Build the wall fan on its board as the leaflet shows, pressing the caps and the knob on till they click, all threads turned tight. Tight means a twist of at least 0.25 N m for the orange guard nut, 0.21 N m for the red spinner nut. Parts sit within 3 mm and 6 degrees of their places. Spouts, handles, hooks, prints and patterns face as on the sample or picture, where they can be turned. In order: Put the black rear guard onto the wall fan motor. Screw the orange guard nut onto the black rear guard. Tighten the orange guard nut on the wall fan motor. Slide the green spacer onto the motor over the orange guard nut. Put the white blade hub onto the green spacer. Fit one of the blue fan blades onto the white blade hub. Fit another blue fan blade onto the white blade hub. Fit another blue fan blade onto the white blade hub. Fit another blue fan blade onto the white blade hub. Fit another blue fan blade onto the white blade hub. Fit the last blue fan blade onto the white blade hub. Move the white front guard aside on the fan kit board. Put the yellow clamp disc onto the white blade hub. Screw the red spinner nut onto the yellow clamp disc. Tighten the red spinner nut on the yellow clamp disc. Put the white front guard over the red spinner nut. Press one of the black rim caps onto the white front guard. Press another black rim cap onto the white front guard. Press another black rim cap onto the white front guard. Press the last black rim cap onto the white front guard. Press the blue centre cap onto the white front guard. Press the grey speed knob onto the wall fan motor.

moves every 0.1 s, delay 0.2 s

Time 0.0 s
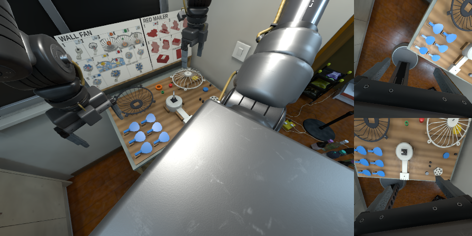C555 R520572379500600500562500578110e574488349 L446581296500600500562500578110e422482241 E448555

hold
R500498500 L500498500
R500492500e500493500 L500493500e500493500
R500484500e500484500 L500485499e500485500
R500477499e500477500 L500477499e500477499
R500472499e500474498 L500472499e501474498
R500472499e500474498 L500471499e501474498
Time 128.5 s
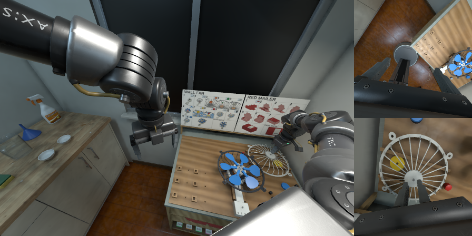C539 R664668365500600500405500468022e630568319 L485586311500600500593500536110e437487276 E478539

R499505500
R499511500
R498516500
R498517501
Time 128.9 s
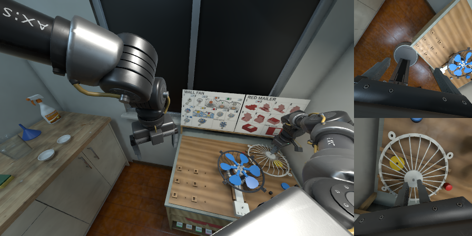C539 R664670366500600500405500468022e629570320 L485586311500600500593500536110e437487276 E478539

R499515500
R499511500
R500506499
hold
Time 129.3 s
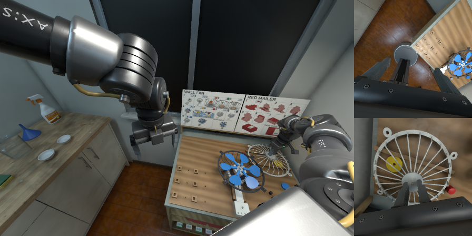C539 R663675365500600500405500468022e627575321 L485586311500600500593500536110e437487276 E478539

hold
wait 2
R500500500500500500478
hold
hold
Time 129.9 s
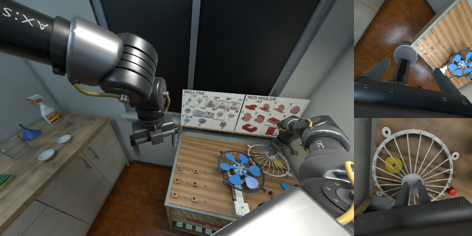C539 R663676366500600500405500468022e627575321 L485586311500600500593500536110e437487276 E478539

hold
hold
hold
R500495500
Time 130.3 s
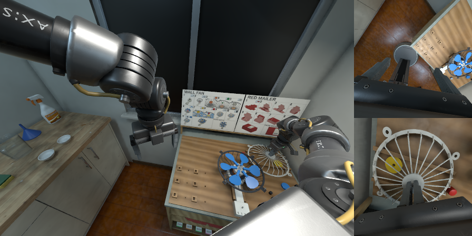C539 R663676366500600500405500468005e626575321 L485586311500600500593500536110e437487276 E478539

R500487500
R499473500
R497459500
R494448500
R489443500
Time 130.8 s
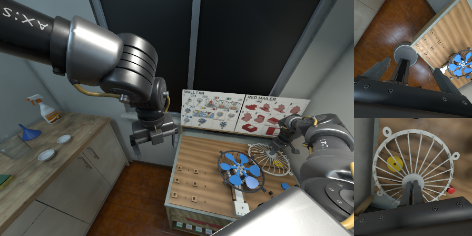C539 R663670366500600500405500468005e630568319 L485586311500600500593500536110e437487276 E478539

R481442502
R473446504
R464454506
R455462507
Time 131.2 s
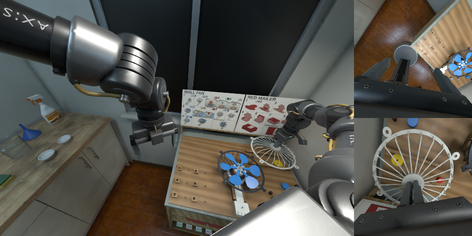C539 R658648367500600500405500468005e636556313 L485586311500600500593500536110e437487276 E478539

R447473508
R442483509
R440492509
R440498509
